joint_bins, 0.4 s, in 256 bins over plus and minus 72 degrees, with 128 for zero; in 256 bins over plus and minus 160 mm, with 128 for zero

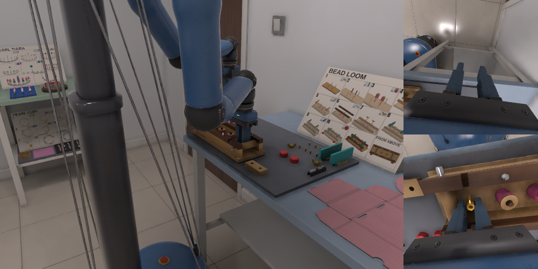R joints -34 -2 100 0 -98 32, 364 -22 53, 0 0 -100, -4 100 0, 20. L joints 17 29 70 0 -99 -111, 583 375 119, 0 0 -100, 100 -6 0, 29. Torso joints 747. Base. Camera -270 -829 515, 46 80 -39, 86 -51 -2

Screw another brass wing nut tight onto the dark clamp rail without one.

128 128 128 128 128 128 0 128 128 128 128 128 128 80 128 128 128 128
